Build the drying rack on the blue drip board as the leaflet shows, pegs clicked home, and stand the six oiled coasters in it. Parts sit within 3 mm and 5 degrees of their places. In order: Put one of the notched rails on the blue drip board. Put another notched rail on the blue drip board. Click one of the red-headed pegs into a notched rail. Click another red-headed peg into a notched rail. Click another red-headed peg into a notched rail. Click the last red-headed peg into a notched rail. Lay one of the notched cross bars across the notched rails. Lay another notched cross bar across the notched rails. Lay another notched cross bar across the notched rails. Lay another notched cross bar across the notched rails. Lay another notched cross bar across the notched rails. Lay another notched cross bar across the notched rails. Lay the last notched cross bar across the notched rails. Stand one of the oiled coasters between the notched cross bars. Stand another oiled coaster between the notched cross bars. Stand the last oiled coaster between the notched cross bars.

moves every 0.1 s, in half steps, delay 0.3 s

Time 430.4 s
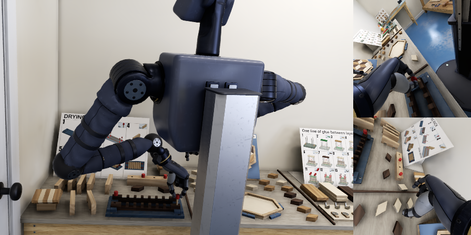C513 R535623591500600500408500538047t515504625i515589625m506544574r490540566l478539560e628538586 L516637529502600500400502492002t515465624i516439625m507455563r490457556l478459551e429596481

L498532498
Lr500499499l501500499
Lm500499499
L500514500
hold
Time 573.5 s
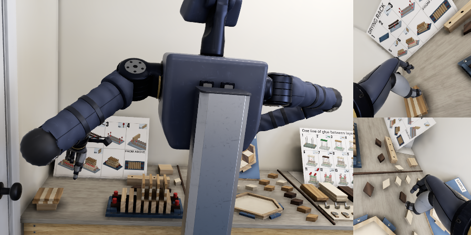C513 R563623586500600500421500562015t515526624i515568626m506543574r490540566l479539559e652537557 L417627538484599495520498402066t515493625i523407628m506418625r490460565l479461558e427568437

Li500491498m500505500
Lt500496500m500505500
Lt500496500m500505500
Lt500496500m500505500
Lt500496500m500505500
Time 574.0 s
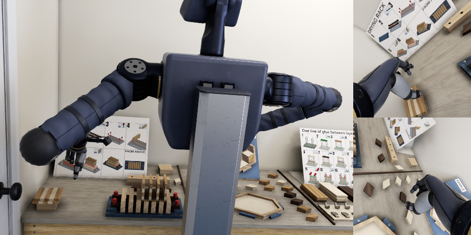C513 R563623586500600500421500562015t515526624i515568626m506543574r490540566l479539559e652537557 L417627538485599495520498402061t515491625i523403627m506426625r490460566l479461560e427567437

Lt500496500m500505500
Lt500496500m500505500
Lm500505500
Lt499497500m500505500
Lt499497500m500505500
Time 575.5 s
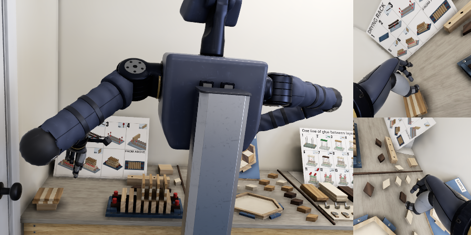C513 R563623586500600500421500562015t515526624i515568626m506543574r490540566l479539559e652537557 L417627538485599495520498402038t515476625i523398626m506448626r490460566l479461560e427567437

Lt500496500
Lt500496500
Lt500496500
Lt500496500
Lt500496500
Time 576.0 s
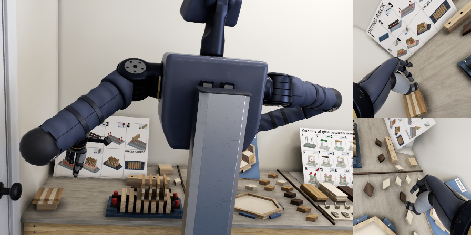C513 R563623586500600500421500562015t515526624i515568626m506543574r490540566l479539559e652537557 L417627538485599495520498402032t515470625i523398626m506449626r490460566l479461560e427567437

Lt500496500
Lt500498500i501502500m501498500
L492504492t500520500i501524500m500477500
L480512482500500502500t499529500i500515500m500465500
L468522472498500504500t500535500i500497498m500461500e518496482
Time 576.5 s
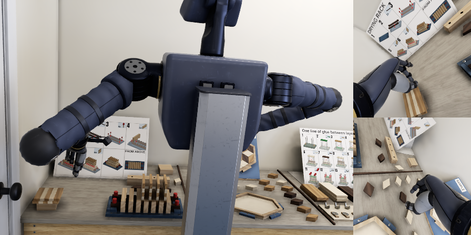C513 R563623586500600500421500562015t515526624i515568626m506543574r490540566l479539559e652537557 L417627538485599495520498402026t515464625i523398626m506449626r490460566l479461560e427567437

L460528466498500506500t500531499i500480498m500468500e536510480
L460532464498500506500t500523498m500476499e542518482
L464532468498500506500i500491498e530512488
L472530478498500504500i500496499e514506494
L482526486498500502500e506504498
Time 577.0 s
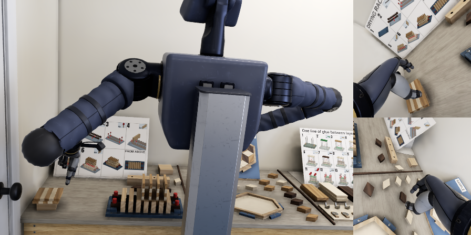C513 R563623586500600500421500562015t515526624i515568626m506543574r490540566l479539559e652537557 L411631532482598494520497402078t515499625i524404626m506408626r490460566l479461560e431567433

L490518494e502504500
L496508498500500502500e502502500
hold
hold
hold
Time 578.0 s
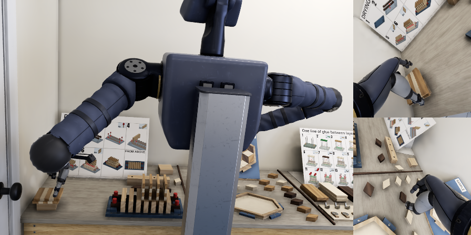C513 R563623586500600500421500562015t515526624i515568626m506543574r490540566l479539559e652537557 L404639526479597492520497402096t515512623i524394624m506394625r490460566l479461560e436569431

L498508500i500506500m500505500
Lt500501500i500505500m500505500
Li500501500m500505500
Li500498500m500505500
Lt500498500i499500500m500501500
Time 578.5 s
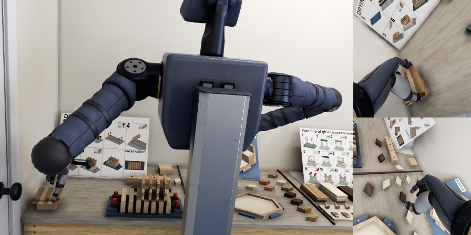C513 R563623586500600500421500562015t515526624i515568626m506543574r490540566l479539559e652537557 L403644526479597492520497402088t515504624i524401625m506401625r490460566l479461560e436571432

Lt500490502i499506501m500503501r500500499l500500499
Lt501482502i499510501m500506500r500500497l500500498
L500498500t501477502i500511501m500510500l501500497
L500484508500500496500r500500497
L502464520502500490500m500510500r500500497l501499497
L518446538504502476500e464484514
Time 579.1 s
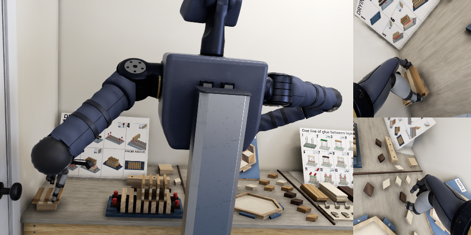C513 R563623586500600500421500562015t515526624i515568626m506543574r490540566l479539559e652537557 L403644526479597492520496402086t515504624i523403626m506403625r490460565l479461559e436571432

L542436554506502460500r500500497l500500498e462492524
L566436552508502450500r500500497l500500498e480510524
L584442540510502444500e496518516
L596448528510502442500r500499498l500499498e502514508
L602456518510502442500
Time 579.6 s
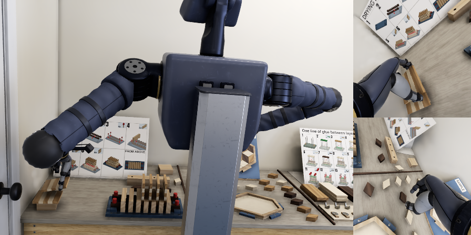C513 R563623586500600500421500562015t515526624i515568626m506543574r490540566l479539559e652537557 L408633534497600495519496402084t515503625i524404625m506404625r490460561l479460555e429568436

L606466510510502440500
L608472504510502438500r500499499l500499499
L612482496510502440500
L612492486510502440500
L608506470510502442500r499499499l500499499
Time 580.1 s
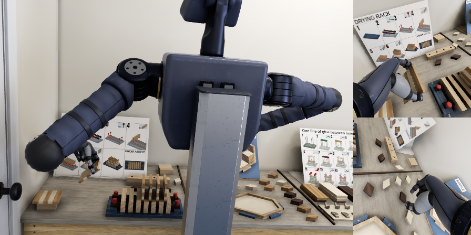C513 R563623586500600500421500562015t515526624i515568626m506543574r490540566l479539559e652537557 L437619541549587503514496401084t515503625i524404625m506404625r490459558l479460552e430572438

L596520458508502448500
L568528460506502462500
L538528470504502480500
L516520484500500492500
L504508494498500496500
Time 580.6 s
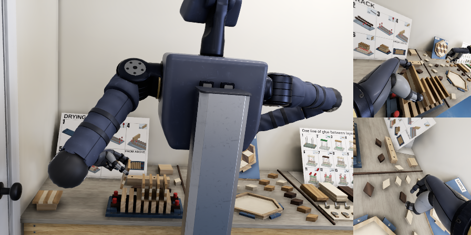C513 R563623586500600500421500562015t515526624i515568626m506543574r490540566l479539559e652537557 L468617536587548508510499401084t515503625i524404625m506404625r490458556l478458551e448579433

hold
L500502498
hold
hold
hold
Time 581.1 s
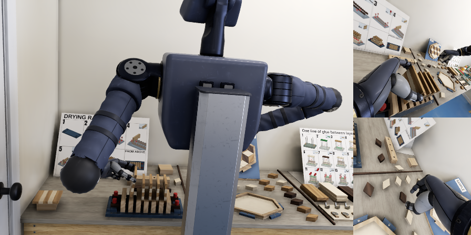C513 R563623586500600500421500562015t515526624i515568626m506543574r490540566l479539559e652537557 L473621532592539508509499400084t515503625i524404625m506404625r490458556l478458551e454581432

L518506502500502508500
L534510504498502516500
L526508502498502512500
L512506500
L506506502
L502508502
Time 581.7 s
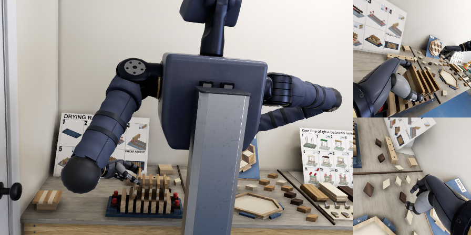C513 R563623586500600500421500562015t515526624i515568626m506543574r490540566l479539559e652537557 L477623532589545507508499400084t515503625i524404625m506404625r490458556l478458551e455580431

L496510500502500492500
L490510498502500484500
L484514498502500478500
L480520498504500474500
L484520498504500478500
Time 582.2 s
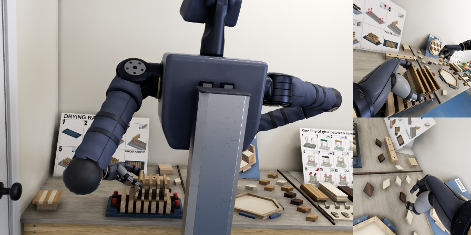C513 R563623586500600500421500562015t515526624i515568626m506543574r490540566l479539559e652537557 L478625532590542507508499400084t515503625i524404625m506404625r490458556l478458551e455581432

L490516498502500486500
hold
hold
hold
hold
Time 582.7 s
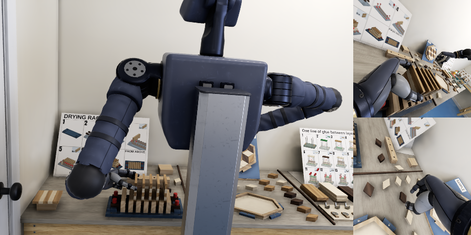C513 R563623586500600500421500562015t515526624i515568626m506543574r490540566l479539559e652537557 L474629532597525508508500400084t515503625i524404625m507404625r490458556l478458551e456587437

Lt500485501i499508501m500508500r500499500
Lt500495500i500503500m500503500
Lt500501500i500499500m500499500r500501500
Lt500502500i500498500m500498500r500501500
Lt500503500i500496500m500496500
Lt500503500i500496500m500496500
Lt500506499i500494500m500492500r500500503l500502504
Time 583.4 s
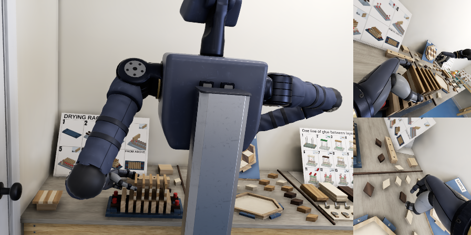C513 R563623586500600500421500562015t515526624i515568626m506543574r490540566l479539559e652537557 L474629531596525508508500400086t515504624i524403625m507403625r490458556l478458551e456587437

Li500495499r500501504l500501503
Lr500501508l501502506
Ll500500503
Ll500500503
L498500500r500500502l500500502
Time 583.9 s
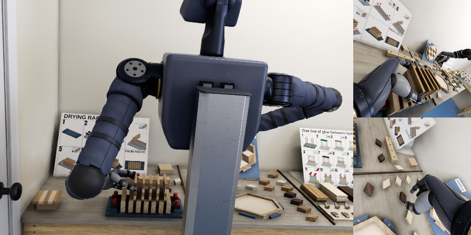C513 R563623586500600500421500562015t515526624i515568626m506543574r490540566l479539559e652537557 L474629531596525508508500400096t515511623i524396625m507395625r490459559l478459554e456587437

L494498500
L476488498498500504500r500500501
L454476496498498512500l501500501
L430474494496498532500
L410478492492498550500
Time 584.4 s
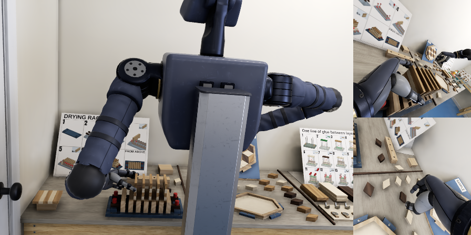C513 R563623586500600500421500562015t515526624i515568626m506543574r490540566l479539559e652537557 L474629531596525508508500400096t515512623i524395624m507394625r490460565l478460558e456587437

L404484492492498558500l500501501
L404490492492498560500
L408498492492498562500e478468486
L412504492492498562500e510502496
L412508492492496560500e522516500
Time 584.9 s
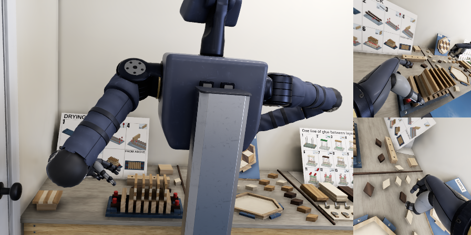C513 R563623586500600500421500562015t515526624i515568626m506543574r490540566l479539559e652537557 L453624530582557507510498401096t515512623i524395624m507394625r490460566l479460559e444577432

L414514492492496560500e508504500
L418522492492498562500e502498498
L420528490490498562500
L426536492492496560500
L436544494492498556500
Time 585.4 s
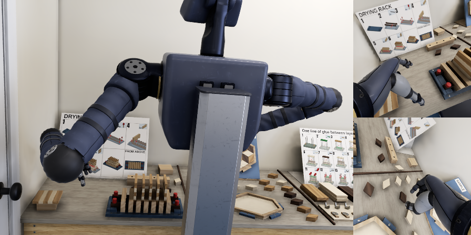C513 R563623586500600500421500562015t515526624i515568626m506543574r490540566l479539559e652537557 L426627527536593503514497401096t515512623i524395624m507394625r490460566l478461560e444574430

L456548494494498544500
L476544496496500528500
L492530498498500514500
L498514500
hold
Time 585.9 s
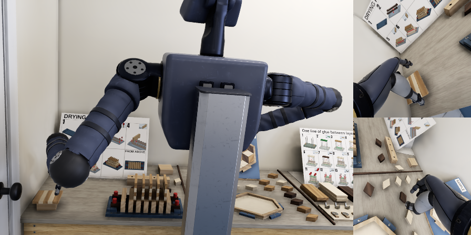C513 R563623586500600500421500562015t515526624i515568626m506543574r490540566l479539559e652537557 L405637525484599495518498402096t515512623i524395624m507394625r490460566l478461560e448578432

hold
hold
L498518498
L494532498t500496501i500507501m499504500
L494528498i500509501m499505500
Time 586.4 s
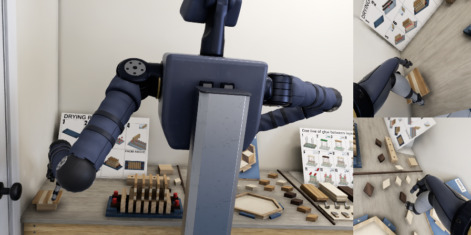C513 R563623586500600500421500562015t515526624i515568626m506543574r490540566l479539559e652537557 L403641525478597494518498402096t515512623i524395624m507394625r490460566l478461560e451581433

L496518500
L498508500t500494500i500506500m500505500
Lt500494500i500506500m500505500
Lt500498500i500501500m500505500
Lt500501500m500505500
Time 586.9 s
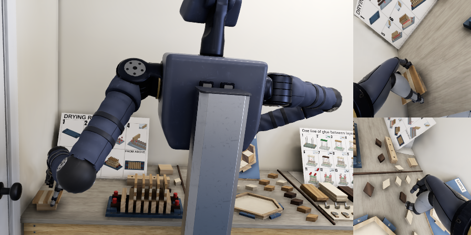C513 R563623586500600500421500562015t515526624i515568626m506543574r490540566l479539559e652537557 L402647524479598494518498402092t515508624i524403625m506398625r490460566l478461560e451582434

Lm500505500
Lm500501500
Lt500489502i499505501m500502500l501500499
L502496500t500480502i499508501m500505500r500500497l501500497
L506474500500502492500t500476502i499511501m500509500
L514448502502502480500i499512501m500510500r500500497
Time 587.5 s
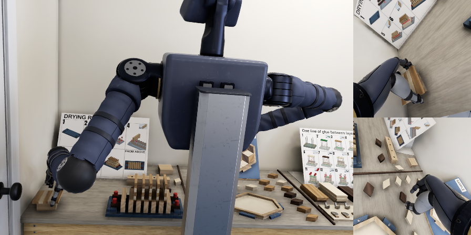C513 R563623586500600500421500562015t515526624i515568626m506543574r490540566l479539559e652537557 L402647524478597494518498402088t515508624i524405625m506405625r490460566l478461560e451582434

L538432504506500462500r500500497l501500497e468460482
L566426506508500446500e486476488
L586432508510502440500r500500497e504496494
L598440508510502436500r500500497l500500498e508502496
L602450508510502434500
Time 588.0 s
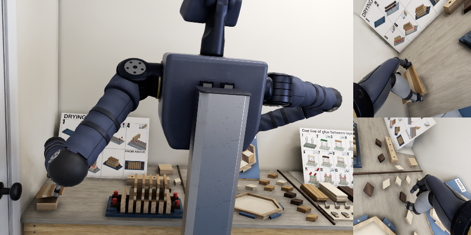C513 R563623586500600500421500562015t515526624i515568626m506543574r490540566l479539559e652537557 L407637525494600497517498402084t515503624i524405625m506404625r490460562l479461556e446576431

L602458510510502436500
L604468510510502436500r500499498l500499498
L606476510510502434500
L604490510510502434500
L598504510508502440500r500499499l500499499
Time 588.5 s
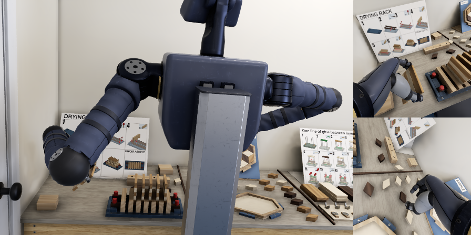C513 R563623586500600500421500562015t515526624i515568626m506543574r490540566l479539559e652537557 L436621527551586506514498401084t515503624i524405625m506404625r490460559l479461553e448576430

L572520508506502454500
L542530504504502470500
L520522502502500486500t501480502r499499499l500499500
L506510500502500496500
L502504500500500498500
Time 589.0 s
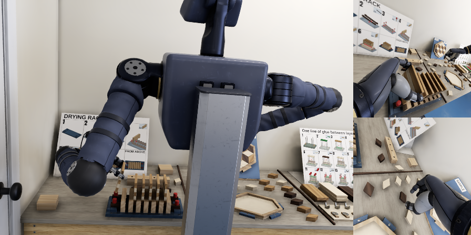C513 R563623586500600500421500562015t515526624i515568626m506543574r490540566l479539559e652537557 L464618530588546510511499401084t515503624i524405625m506404625r490459557l478459551e458583433

hold
L500500500
hold
hold
L520506502498500510500
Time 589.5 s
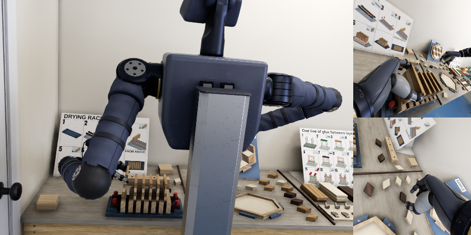C513 R563623586500600500421500562015t515526624i515568626m506543574r490540566l479539559e652537557 L466621531592539510511500401084t515504625i524405625m506404625r490458556l478458551e460585434

L540512504498500516500
L532510504498498512500
L514506502
L504506500
L502508500500500498500
L496508500502500492500
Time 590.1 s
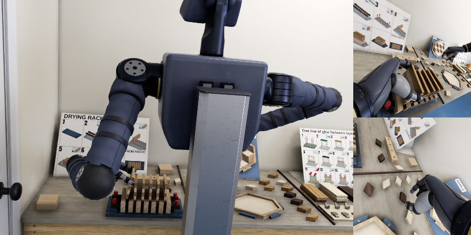C513 R563623586500600500421500562015t515526624i515568626m506543574r490540566l479539559e652537557 L472623531588546510512499401084t515504625i524405625m506404625r490458556l478458551e463585433

L490510498502500484500
L484514498502500478500
L482518498504500474500
L484518498504500478500
L488516498502500486500t502480501i500512501r500499500
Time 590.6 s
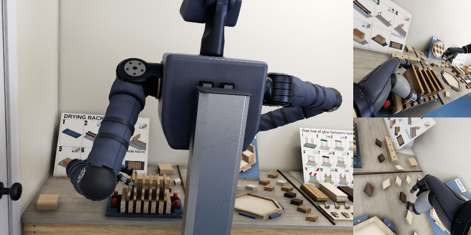C513 R563623586500600500421500562015t515526624i515568626m506543574r490540566l479539559e652537557 L472625531591541510512499401084t515504625i524405625m506404625r490458556l478458551e464586434

hold
L500502500
hold
hold
hold
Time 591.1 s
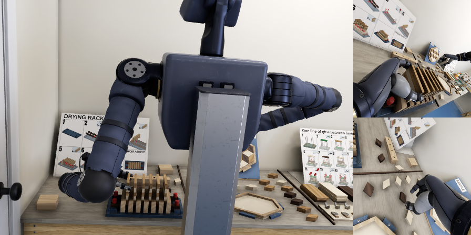C513 R563623586500600500421500562015t515526624i515568626m506543574r490540566l479539559e652537557 L468629531596525511512500401084t515503624i524405625m506404625r490457556l478458551e462590439

hold
Lt501484502i499510501m499508500
Lt500494501i500504500m500503500
Lt500501500i500499500m500499500
Lt500502500i500498500m500498500
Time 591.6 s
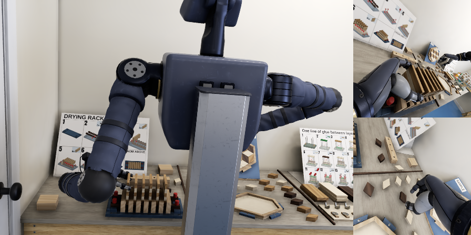C513 R563623586500600500421500562015t515526624i515568626m506543574r490540566l479539559e652537557 L468629531596525511512500401084t516504624i524405625m506404625r490457556l478458551e462590439

Lt500503500i500497500m500497500
Lt500503500i500496500m500496500
Lt500506499i500492499m500491500r500502504l500500502
Li500493499r500501503l500501503
Lt500503499r500503504
Lr500501505l501502505
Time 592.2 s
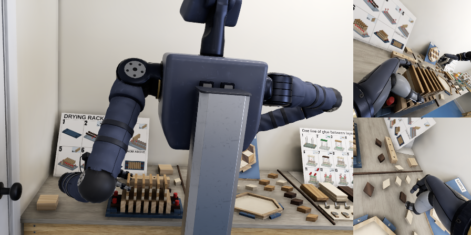C513 R563623586500600500421500562015t515526624i515568626m506543574r490540566l479539559e652537557 L468629531596526511512500401094t515509624i524400625m506400625r490457556l478458551e462590439

Li499500500l501501503
Lr500500504l500500503
Ll500500502
Lr500500502
hold
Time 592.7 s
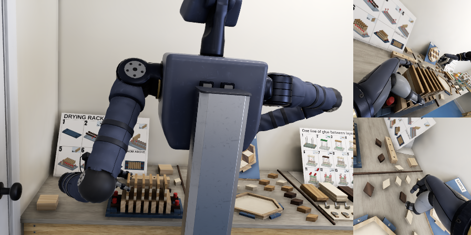C513 R563623586500600500421500562015t515526624i515568626m506543574r490540566l479539559e652537557 L468629531596526511512500401096t515512623i524394624m506394625r490460563l478460557e462590439

Lr500500501l501500501
hold
hold
Ll500501501
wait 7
L496498500
L484490498
L472480496
L458464496
L450452496
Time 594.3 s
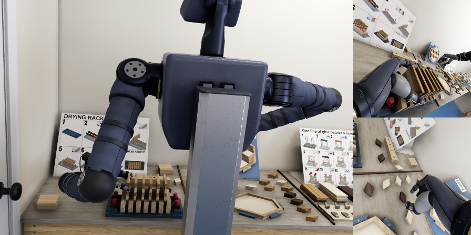C513 R563623586500600500421500562015t515526624i515568626m506543574r490540566l479539559e652537557 L468629531596526511512500401096t515512623i523394624m506394625r490460566l478461560e462590439

L456458494
L468470496
L482484498
L492492500
hold
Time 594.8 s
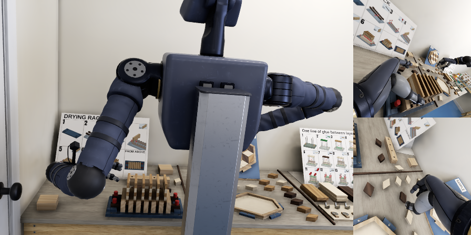C513 R563623586500600500421500562015t515526624i515568626m506543574r490540566l479539559e652537557 L457619529596526511512500401096t515512623i523394624m506394625r490460566l478461560e455587437

L500500500
hold
hold
hold
hold
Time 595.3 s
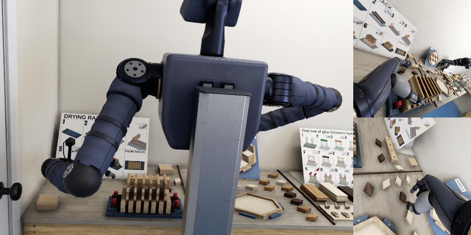C513 R563623586500600500421500562015t515526624i515568626m506543574r490540566l479539559e652537557 L455617529596526511512500401096t515512623i523394624m506394625r490460566l478461560e454586437

hold
hold
hold
hold
hold
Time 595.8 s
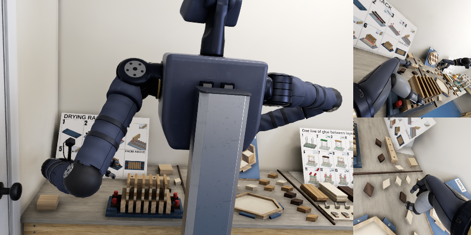C513 R563623586500600500421500562015t515526624i515568626m506543574r490540566l479539559e652537557 L455617529596525511512500401096t515512623i523394624m506394625r490460566l478461560e454586437

hold
hold
hold
hold
hold
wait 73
done
